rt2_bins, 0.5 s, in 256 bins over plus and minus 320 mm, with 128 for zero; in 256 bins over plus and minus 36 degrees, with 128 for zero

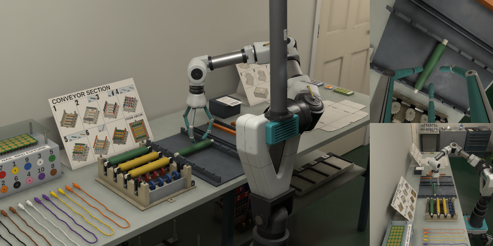R 552 -161 85, 0 0 -100, -100 0 0, 53, tips 0 -33 199, 28 16 199, -28 16 199. Base. Camera -959 1253 1033, 69 -61 -39, -66 -75 1

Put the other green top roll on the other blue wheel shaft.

0 128 128 113 127 128 128 178 128 128 128 128 128 128 128 128 128 128 128 128
